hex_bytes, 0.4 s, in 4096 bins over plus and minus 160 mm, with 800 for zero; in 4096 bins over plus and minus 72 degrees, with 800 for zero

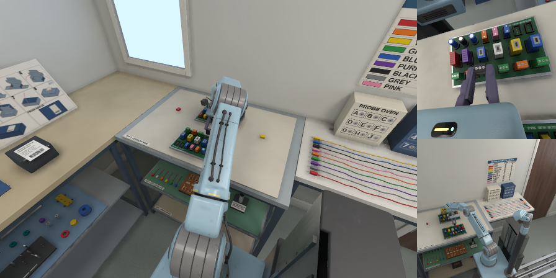R -4 544 660, -35 60 -72, -89 1 45, 19. Base. Head -63 43. Camera 626, 0 68 73, 100 0 0

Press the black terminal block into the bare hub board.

7858228547FC8027E5FFF800800800800800
